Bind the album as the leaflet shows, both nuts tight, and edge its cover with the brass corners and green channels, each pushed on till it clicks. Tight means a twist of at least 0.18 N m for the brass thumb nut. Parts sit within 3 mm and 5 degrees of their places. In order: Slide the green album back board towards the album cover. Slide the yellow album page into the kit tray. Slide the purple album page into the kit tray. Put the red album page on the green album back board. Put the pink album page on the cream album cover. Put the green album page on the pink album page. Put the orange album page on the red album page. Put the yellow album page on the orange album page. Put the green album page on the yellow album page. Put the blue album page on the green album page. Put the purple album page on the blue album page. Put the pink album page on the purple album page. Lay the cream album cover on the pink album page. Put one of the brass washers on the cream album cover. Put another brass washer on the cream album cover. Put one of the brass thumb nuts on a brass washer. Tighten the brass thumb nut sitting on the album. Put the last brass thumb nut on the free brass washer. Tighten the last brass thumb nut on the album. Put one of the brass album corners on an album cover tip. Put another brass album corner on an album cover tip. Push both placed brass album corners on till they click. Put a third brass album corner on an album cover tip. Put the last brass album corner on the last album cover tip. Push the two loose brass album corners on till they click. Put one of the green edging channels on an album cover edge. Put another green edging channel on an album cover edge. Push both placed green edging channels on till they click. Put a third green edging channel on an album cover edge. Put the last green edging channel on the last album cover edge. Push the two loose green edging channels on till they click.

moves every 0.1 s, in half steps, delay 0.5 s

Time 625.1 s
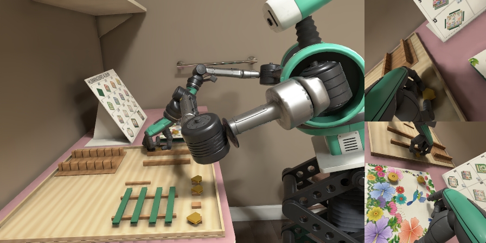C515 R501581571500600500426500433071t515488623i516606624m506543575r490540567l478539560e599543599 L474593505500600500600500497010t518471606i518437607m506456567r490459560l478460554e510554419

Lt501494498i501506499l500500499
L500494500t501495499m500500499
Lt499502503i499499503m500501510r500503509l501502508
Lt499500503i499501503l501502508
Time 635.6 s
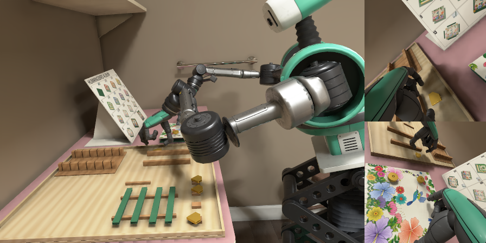C515 R500581571500600500426500433071t515488623i516606624m506543575r490540567l478539560e599543599 L472586506495600501599505487031t516485609i516423609m506456574r490460566l479461560e510552417

L502504501t500499500i500501500l500500499
L500504500t500501500m500500501r500500501l500500501
L500504500
L501504498
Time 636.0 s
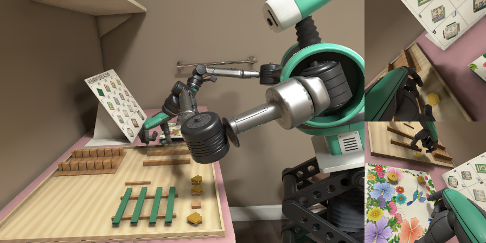C515 R500581571500600500426500433071t515488623i516606624m506543575r490540567l478539560e599543599 L472587506495600500599505487025t516481606i516424608m507456574r490460566l479461559e510553417

hold
hold
L500500500
hold
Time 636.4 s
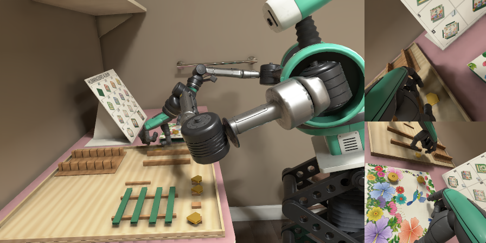C515 R500581571500600500426500433071t515488623i516606624m506543575r490540567l478539560e599543599 L472588506494600500599506486023t516480606i516427607m506456574r490460566l479461559e510553417

hold
L502512501500498500500
L502524501500496500500
L502524501500496500500
L500514500
L500510500
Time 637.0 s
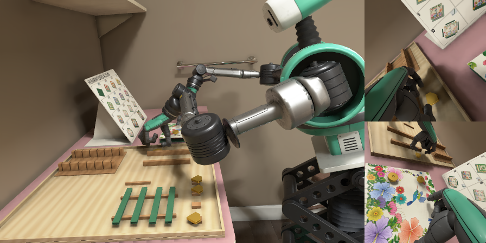C515 R500581571500600500426500433071t515488623i516606624m506543575r490540567l478539560e599543599 L472589506494600500599506487024t517480606i516427607m506456575r490460566l478461560e510553417

L500508500
hold
hold
Lt500498500i500502500
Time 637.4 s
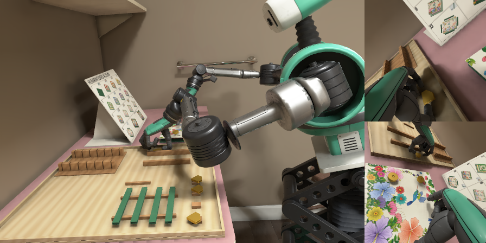C515 R500581571500600500426500433071t515488623i516606624m506543575r490540567l478539560e599543599 L472593506495600500599505489024t517480606i516427607m506456575r490460566l478461560e511555417

Lt501496500i501505500
Lt501496501
L499502497t501496501i501505501
Li500504501
L498502499t500497500i500505500
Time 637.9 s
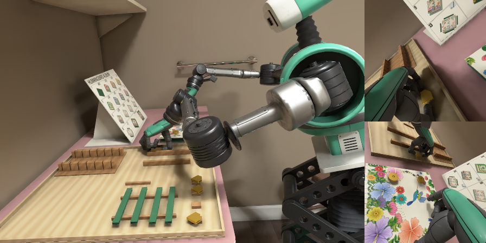C515 R501581571500600500426500433071t515488623i516606624m506543575r490540567l478539560e599543599 L472594506495600500599505489023t516480606i517427607m506456575r490460566l478461560e511556418

Lt500497500i500505499
Lt501497500i501506499
Lt501500500i500501499
Lt500498499i500503498m500500498r500500498l501500498
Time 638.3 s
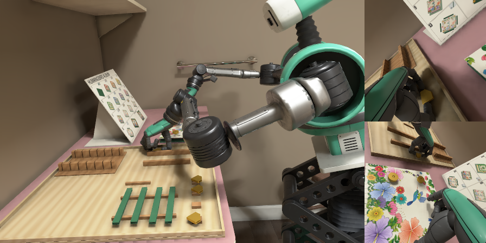C515 R501581571500600500426500433071t515488623i516606624m506543575r490540567l478539560e599543599 L472594506495600500599505489017t517477606i518432608m506456575r490460566l478461560e511556418

Lt500496499i501504498m500500497r500500497
Lm500500497l501500497
L501500498t500496499i501505499m500500497r500500497l501500497
Lm500500497r500500497
Lm500500497r500500497l501500498
Lm500500497r500500497l500500498
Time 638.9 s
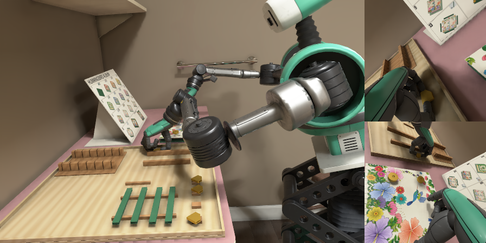C515 R501581571500600500426500433071t515488623i516606624m506543575r490540567l478539560e599543599 L472594506494600500599506489013t517474606i518436607m506456573r490460565l479461559e511556418

hold
Lm500500497r500499497l500500498
hold
L498500499m500500497r500499498l500499498
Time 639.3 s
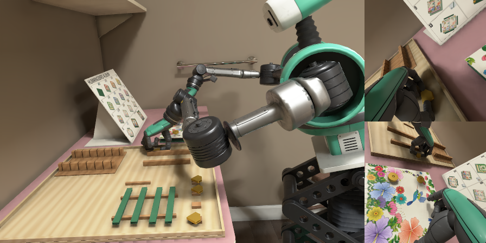C515 R501581571500600500426500433071t515488623i516606624m506543575r490540567l478539560e599543599 L472594506494600500599506489012t517473607i518436608m506456569r490460561l479461556e511556418

hold
L500500500
L500498500m500499498r500499499l500499499
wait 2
Lt500498498i500504499m500500501r499499500
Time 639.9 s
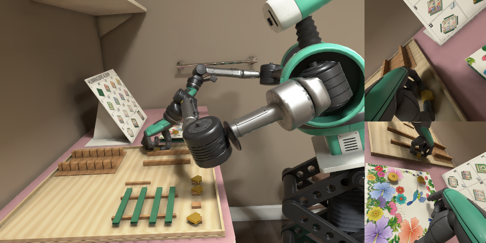C515 R501581571500600500426500433071t515488623i516606624m506543575r490540567l478539560e599543599 L472594506494600500599506489012t517473607i518436608m506456565r490459558l479460552e511556418

hold
hold
L501498498m500500502r500500501l501500501
hold
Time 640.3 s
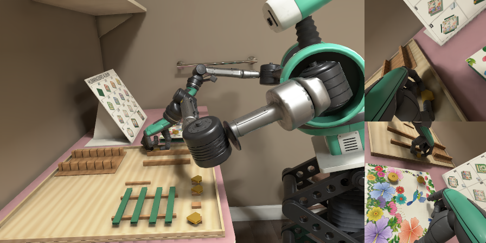C515 R501581571500600500426500433071t515488623i516606624m506543575r490540567l478539560e599543599 L472593506494600500599506489012t517473607i518436608m506455562r490458557l478459551e511555418

hold
L500498500
hold
L500498500
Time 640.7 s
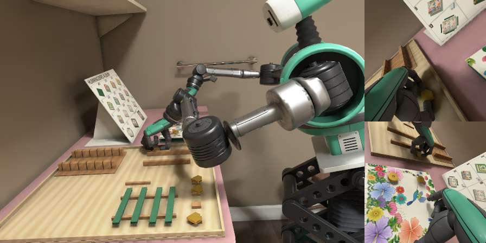C515 R501581571500600500426500433071t515488623i516606624m506543575r490540567l478539560e599543599 L472593506494600500599506489012t517473607i517436608m506455564r490458557l478459551e511555418

L500498500t500496498i501507497
Lm500500499r500499499
L500496500
Lm500500498r500499498l500499499
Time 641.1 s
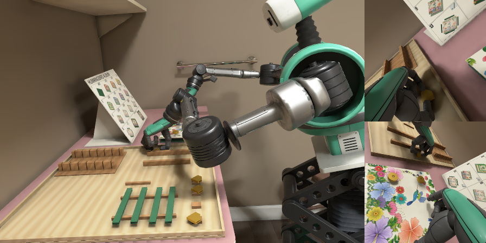C515 R501581571500600500426500433071t515488623i516606624m506543575r490540567l478539560e599543599 L472593506494600500599506489011t517472606i517436608m506455565r490458558l479459552e511555418

hold
hold
L502498501
L502496501
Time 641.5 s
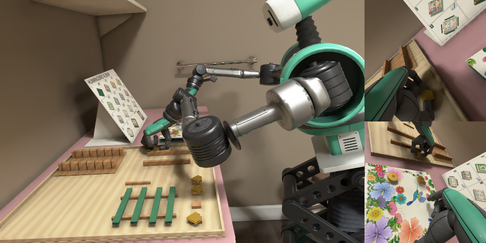C515 R501581571500600500426500433071t515488623i516606624m506543575r490540567l478539560e599543599 L472593506494600500599506489010t517471606i518437608m506455564r490457557l479459552e511555418

L500494500
L500494500
L500492500
L501490498
L501486498
L500484500
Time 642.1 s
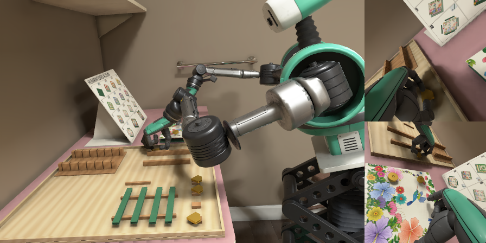C515 R500581571500600500426500433071t515488623i516606624m506543575r490540567l478539560e599543599 L472592506494600500599506489010t517471606i518437608m506455563r490457556l478458551e511555418

L502482501
L502484501
L500490500
hold
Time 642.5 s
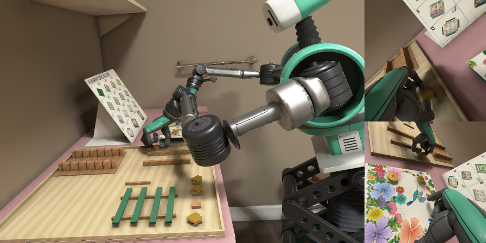C515 R500581571500600500426500433071t515488623i516606624m506543575r490540567l478539560e599543599 L472590506494600500599506489010t517471606i518437608m506455563r490457556l478458551e511554418

hold
hold
L500498508502514501500
L499498516500528500500
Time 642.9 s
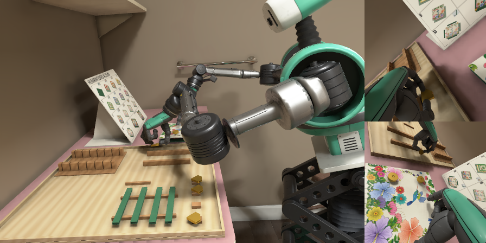C515 R500581571500600500426500433071t515488623i516606624m506543575r490540567l478539560e599543599 L472587506494600500599506489010t517471606i518437608m506455563r490457556l478458551e510553418

L497498518500536500500
L497498518500536500500
L498500518500536500500e498492487
L498498520502536501500e497490489
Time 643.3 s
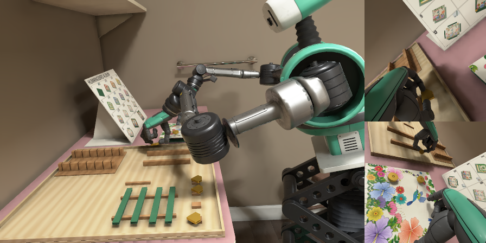C515 R500581571500600500426500433071t515488623i516606624m506543575r490540567l478539560e599543599 L472587507494600501599506485010t517471606i518437608m506455563r490457556l478458551e510553418

L496498520502536501500
L496496520502536501500
L497498518500536500500
L497498518500536500500
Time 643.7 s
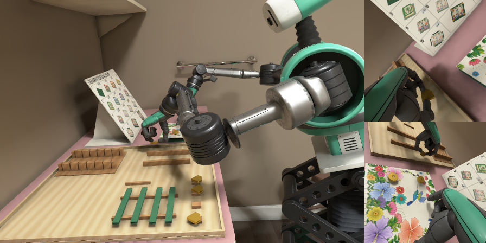C515 R500581571500600500426500433071t515488623i516606624m506543575r490540567l478539560e599543599 L471587511495600501593505463010t517471606i518437608m506455563r490457556l478458551e510553416

L498498520502536501500
L498498520502536501500
L496498520500536500500
L496498520500536500500
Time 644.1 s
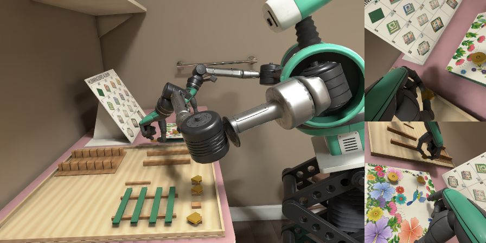C515 R501581571500600500426500433071t515488623i516606624m506543575r490540567l478539560e599543599 L470587515496600503577505437010t517471606i518437608m506455563r490457556l478458551e510551415

L496498520502536501500
L496498520502536501500
L497498518500536500500
L496498520500536500500
